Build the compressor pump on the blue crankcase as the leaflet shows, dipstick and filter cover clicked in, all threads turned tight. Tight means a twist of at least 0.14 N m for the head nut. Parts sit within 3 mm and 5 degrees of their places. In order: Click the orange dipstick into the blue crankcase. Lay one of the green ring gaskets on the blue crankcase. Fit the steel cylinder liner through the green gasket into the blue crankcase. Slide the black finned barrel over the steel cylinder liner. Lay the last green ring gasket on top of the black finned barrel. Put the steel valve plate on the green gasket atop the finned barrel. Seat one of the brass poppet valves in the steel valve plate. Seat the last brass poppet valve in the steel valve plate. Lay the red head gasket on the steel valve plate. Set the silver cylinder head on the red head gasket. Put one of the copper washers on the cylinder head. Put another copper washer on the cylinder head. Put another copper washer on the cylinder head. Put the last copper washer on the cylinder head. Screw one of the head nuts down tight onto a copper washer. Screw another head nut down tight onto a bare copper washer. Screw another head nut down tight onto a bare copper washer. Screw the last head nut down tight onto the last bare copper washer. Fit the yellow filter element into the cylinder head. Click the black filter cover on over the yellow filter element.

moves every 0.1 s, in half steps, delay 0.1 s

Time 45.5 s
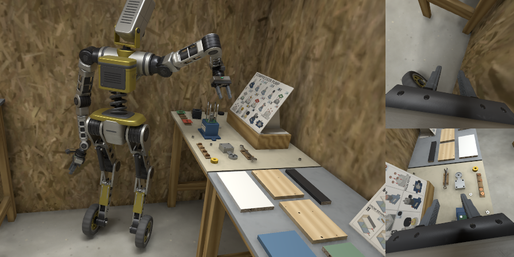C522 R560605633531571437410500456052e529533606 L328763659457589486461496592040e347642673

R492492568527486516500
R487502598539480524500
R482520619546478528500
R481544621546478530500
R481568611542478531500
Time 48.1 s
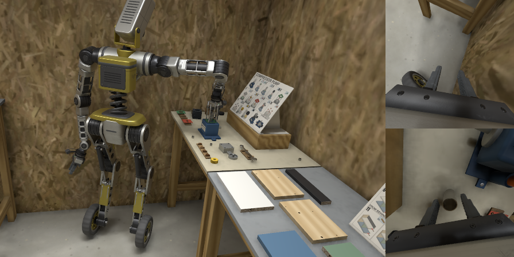C522 R553656682500600500430500429052e546564621 L328763659457589486461496592040e347642673

R500500500500500500460
R500500500500500500463
hold
R500494500
R500472498
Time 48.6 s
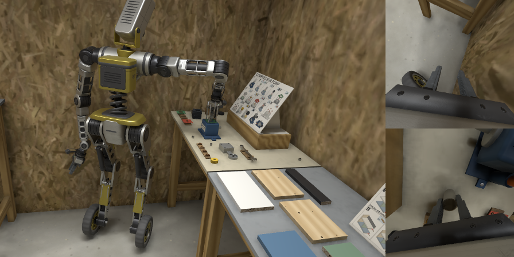C522 R553656682500600500430500429030e546564621 L328763659457589486461496592040e347642673

R499444496500498500500
R498416486500488500500
R495398472500478500500
R493390459500468500500e465444439
R491386449500460502500
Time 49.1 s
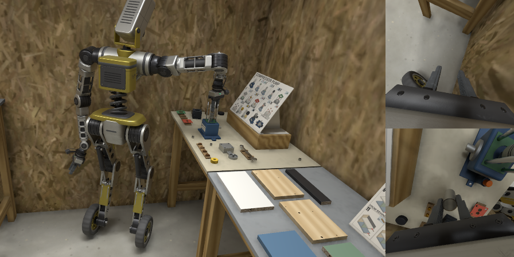C522 R552636678501600500439501421030e542554614 L328763659457589486462496592040e347642673

R489388437500452502500
R486392429498446500500
R484398424498440500500
R483410418498436500500
R484442422500438502500e439512432
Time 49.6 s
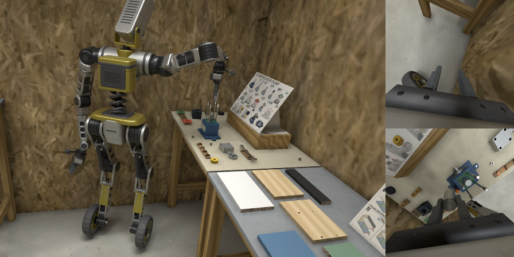C522 R548606659501600500485500401030e526541593 L328763659457589486461496592040e348642673

R487480429500444502500e455540441
R492524445498458500500e470542457
R493554463498470500500
R497566482498484500500
R499568496
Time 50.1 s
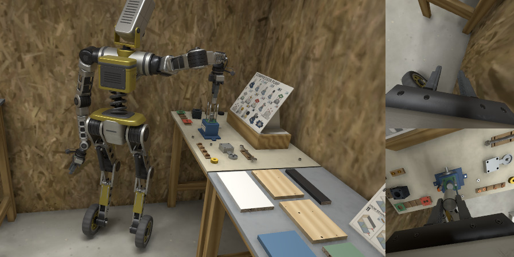C522 R545609644500600500526500403030e514548579 L328763659457589486462496592040e348642673

R500564500
R500552500
R500528500
R500508500
hold
